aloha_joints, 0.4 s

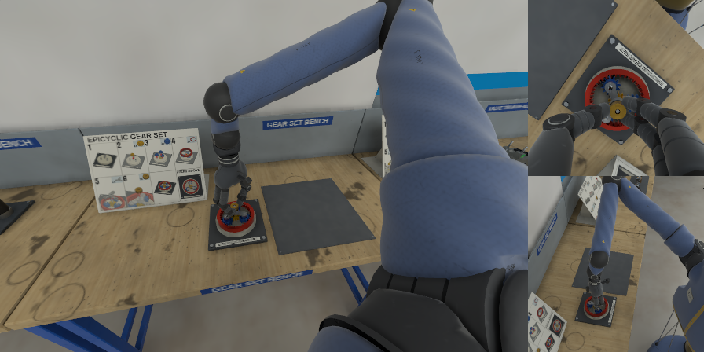R joints -53 137 53 129 -66 15 68, 598 -233 91, 0 0 -100, -22 98 0, 17, tips 0 -20 176, 15 19 177, -15 19 178. Torso joints 612. Head -33 37. Camera 129 -53 588, 67 -43 -60, -54 -84 0
[-0.923, 2.396, 0.932, 2.249, -1.160, 0.255, 1.186, 0.11, 0.000, -0.020, 0.176, 0.015, 0.019, 0.177, -0.015, 0.019, 0.178, 0.612, -0.572, 0.641]

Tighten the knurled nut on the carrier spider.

[-0.941, 2.385, 0.961, 2.256, -1.183, 0.248, 1.969, 0.01, 0.000, -0.013, 0.173, 0.015, 0.014, 0.176, -0.015, 0.012, 0.175, 0.611, -0.571, 0.641]
